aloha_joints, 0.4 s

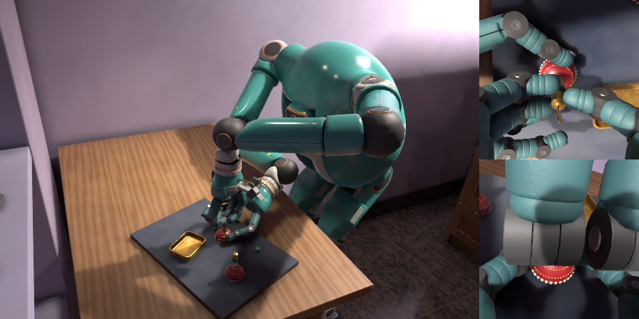R joints 84 -4 -67 77 -20 -80 155, 541 249 36, 91 24 -33, 32 -92 22, 49, tips 0 -27 147, 12 57 147, -12 19 146. L joints 112 75 -85 99 -83 79 71, 541 257 61, 2 0 -100, 92 39 2, 4, tips 0 12 129, 12 -7 130, -12 -10 131. Torso joints 373. Base. Camera 902 924 663, -44 -75 -49, -87 49 4
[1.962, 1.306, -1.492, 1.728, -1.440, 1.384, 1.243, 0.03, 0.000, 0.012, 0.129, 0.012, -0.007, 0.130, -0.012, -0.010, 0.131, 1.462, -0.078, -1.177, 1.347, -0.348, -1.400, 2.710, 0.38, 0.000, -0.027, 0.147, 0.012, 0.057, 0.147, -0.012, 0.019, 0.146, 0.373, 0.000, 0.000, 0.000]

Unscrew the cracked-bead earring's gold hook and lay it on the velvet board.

[1.977, 1.307, -1.513, 1.743, -1.434, 1.371, 2.153, 0.00, 0.000, 0.010, 0.128, 0.012, -0.007, 0.130, -0.012, -0.007, 0.129, 1.460, -0.078, -1.179, 1.345, -0.348, -1.399, 2.711, 0.27, 0.000, -0.024, 0.146, 0.012, 0.058, 0.146, -0.012, 0.016, 0.146, 0.374, 0.000, 0.000, 0.000]
